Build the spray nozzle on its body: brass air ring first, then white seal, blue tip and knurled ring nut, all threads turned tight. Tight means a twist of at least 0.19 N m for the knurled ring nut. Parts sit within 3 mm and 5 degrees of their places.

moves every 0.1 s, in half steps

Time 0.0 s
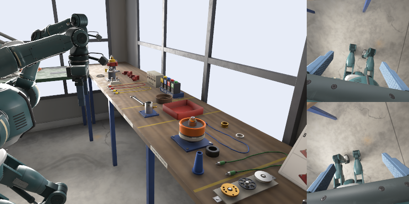C520 R436569442500600499519499402110e383534394 L412555528501600500520500402110e348525561

hold
R500496500 L500496500
R500488500e500488500 L500488500e500488500
R500476500e500474500 L500476500e500474500
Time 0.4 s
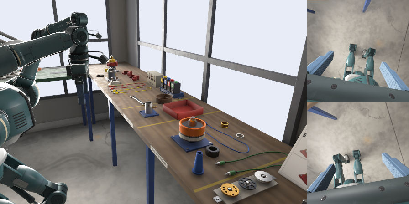C520 R436567442500600499519499402110e383533394 L412553528501600500520500402110e349524561

R500466500e501464498 L500466500e499464502
R500456500e500458500 L500456500e500460500
R500448500e501456504 L500448500e501458496
R500450500e501458504 L500450500e501458496
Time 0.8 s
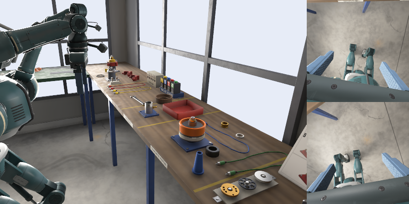C520 R436556442500600499519499402110e383525395 L412543528501600500520500402110e349516560

R500456500e500458500 L500456500e501458498
R500460500e500460500 L500460500e500460500
R500462500e500460500 L500462500e499460502
R500460500e500460500 L500462500e499460502
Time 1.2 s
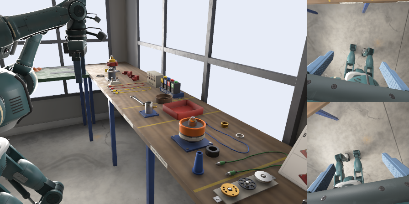C520 R436548442500600499519499402110e383516395 L412534528501600500520500402110e349507560

R500460500e500460500 L500460500e500460500
R500462500e501460498 L500462500e500460500
R500462500e501460498 L500462500e499458502
R500458500e500458500 L500458500e500458500
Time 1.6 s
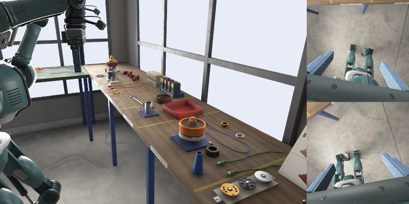C520 R436539442500600499519499402110e383507395 L412525528501600500520500402110e349498560

R500460500e500458500 L500458500e500460500
R500460500e500458500 L500460500e500458500
R500460500e500460500 L500460500e500460500
R500460500e500460500 L500458500e500460500
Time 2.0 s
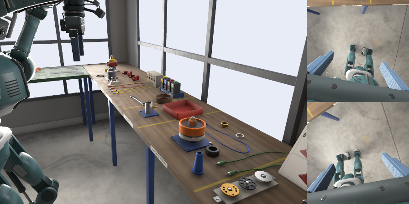C520 R436530442500600499519499402110e383498395 L412516528501600500520500402110e349489560

R500462500e500460500 L500462500e499460502
R500468500e499462496 L500470500e499460504
R500480500e499472496 L500482500e497470503
Re499486497 L500492500e497484501
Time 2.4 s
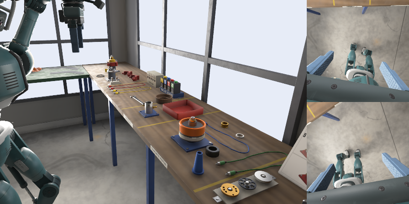C520 R436524442500600499519499402110e383490394 L412511528501600500520500402110e348480561

L500498500
hold
hold
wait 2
B502498503
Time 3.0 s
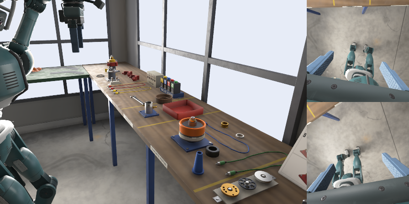C520 R436524442500600499519499402110e383489394 L412511528501600500520500402110e348480561

B504495508
B508491513
B511488518
B514485523
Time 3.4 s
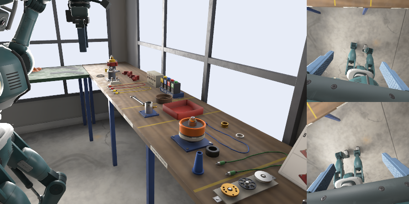C520 R442524444500600499524499403110e389489394 L414510529501600500524500403110e349480559

B517482529
B521478534
B523476537
B525474541
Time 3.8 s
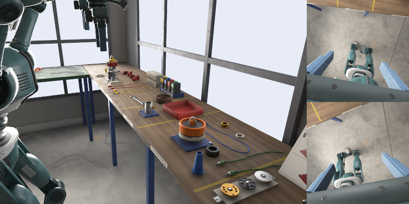C520 R456524450500600499534499406110e408489394 L419510531501600501535500406110e351480554

B527472545
B530469549
B532467551
B534466554
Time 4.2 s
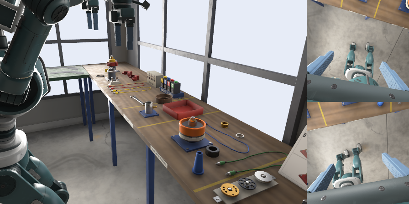C520 R473524459500600499546499411110e435489398 L425510534501600501547500412110e356480548

B534465555
B535464557
B536464558
B537464559
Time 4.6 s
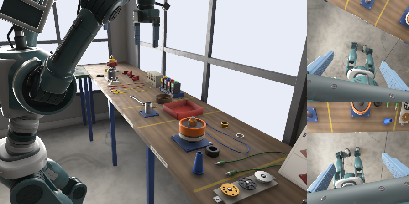C520 R495524476500600499562499422110e466489407 L434510541501600501563500422110e362480541

B536464558
B536464558
B535465556
B533466554
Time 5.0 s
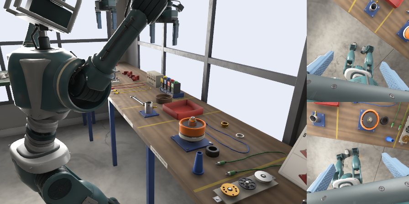C520 R512524495500600499575499434110e495489422 L440510548500600501576500435110e369480536

B532467552
B531468550
B529470547
B527472544
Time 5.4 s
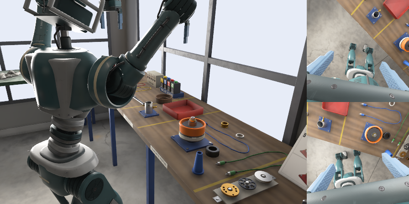C520 R523524513501600500584499446110e518489439 L444510555500600501585500447110e376480532

B524475540
B521478536
B518481530
B516483525
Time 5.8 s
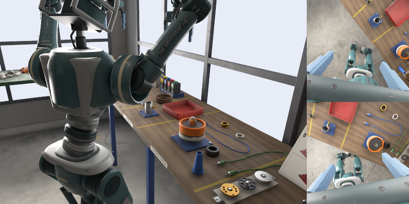C520 R529524526501600500589499455110e533489453 L446510560500600501590500456110e381480530

B513486521
B509490516
B505494510
B503497505
